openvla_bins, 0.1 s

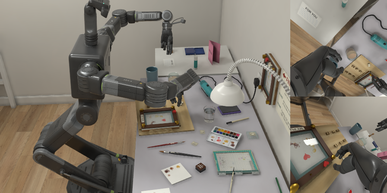R 170 34 1894, 5 85 52, -52 -42 75, 25, tips 15 27 125, 24 67 125, 6 66 125, -10 40 64, -22 39 59. L 148 -287 2184, -9 86 -49, -11 -50 -86, 23, tips 15 -27 124, 24 -66 125, 6 -66 125, -10 -40 66, -21 -39 59. Base. Camera 1117, -5 -85 -53

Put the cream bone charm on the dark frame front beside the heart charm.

129 126 131 130 154 145 67 128 128 128 128 128 128 128 128 128 128 128 129 128 128 128 128 128 128 128 128 128 62 128 128 128 128 128 128 128 128 128 128 128 128 128 128 128 128 128 128
